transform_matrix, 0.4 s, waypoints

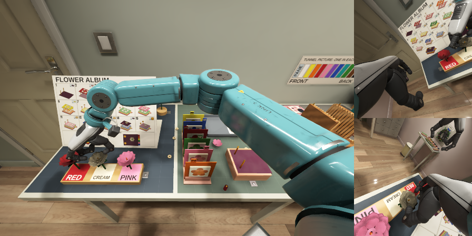R 524 80 95, -1 -5 -100, 13 99 -5, 29, tips 16 16 107, 16 77 108, 6 43 74. L 506 321 202, 0 0 -100, -97 23 0, 38, tips 15 -11 114, 15 -83 115, 6 -43 74. Base. Head -28 40. Camera 192 -40 459, 68 -36 -64, -47 -88 0
right matrix: -0.992 0.130 -0.010 0.524 0.130 0.990 -0.051 0.080 0.004 -0.052 -0.999 0.095; gripper: 0.029; thumb: 0.016 0.016 0.107; index: 0.016 0.077 0.108; middle: 0.006 0.043 0.074
left matrix: -0.226 -0.974 0.001 0.506 -0.974 0.226 0.000 0.321 0.000 -0.001 -1.000 0.202; gripper: 0.038; thumb: 0.015 -0.011 0.114; index: 0.015 -0.083 0.115; middle: 0.006 -0.043 0.074
base: 0.000 0.000 0.000
head: -0.489 0.698

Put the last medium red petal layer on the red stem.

right matrix: -0.991 0.134 -0.010 0.523 0.134 0.990 -0.051 0.078 0.003 -0.052 -0.999 0.120; middle: 0.006 0.044 0.073
left matrix: -0.226 -0.974 0.001 0.506 -0.974 0.226 0.000 0.320 0.000 -0.001 -1.000 0.202; thumb: 0.015 -0.010 0.114; index: 0.015 -0.083 0.116; middle: 0.006 -0.044 0.073
